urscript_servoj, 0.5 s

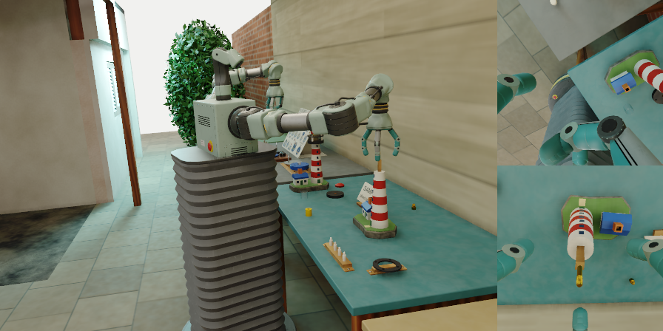R joints 101 70 -85 100 -133 132 120, 438 -445 307, 0 -1 -100, 74 67 -1, 99, tips 0 -58 147, 50 29 146, -50 29 147. L joints 133 56 -120 89 -109 120 -29, 474 400 387, -1 0 -100, 96 -28 -1, 76, tips 0 -26 107, 49 -28 147, -49 -28 146. Torso joints 415. Base. Camera -572 -1572 643, 39 89 -23, 91 -41 -7
servoj([1.7706, 1.2300, -1.4894, 1.7421, -2.3157, 2.3080, 2.0858]) # right
rq_move(77) # right
set_thumb([0.000, -0.058, 0.147]) # right
set_index([0.050, 0.029, 0.146]) # right
set_middle([-0.050, 0.029, 0.147]) # right
servoj([2.3152, 0.9835, -2.0994, 1.5604, -1.8944, 2.0903, -0.5048]) # left
rq_move(118) # left
set_thumb([0.000, -0.026, 0.107]) # left
set_index([0.049, -0.028, 0.147]) # left
set_middle([-0.049, -0.028, 0.146]) # left
set_torso([0.415])
set_base([0.000, 0.000, 0.0000])

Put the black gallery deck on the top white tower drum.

servoj([1.8327, 1.0813, -1.4678, 1.7363, -2.3161, 2.4132, 2.0459]) # right
rq_move(75) # right
set_middle([-0.051, 0.030, 0.146]) # right
servoj([2.3138, 0.9823, -2.0994, 1.5580, -1.8939, 2.0896, -0.5058]) # left
rq_move(119) # left
set_thumb([0.000, -0.026, 0.104]) # left
set_index([0.049, -0.027, 0.147]) # left
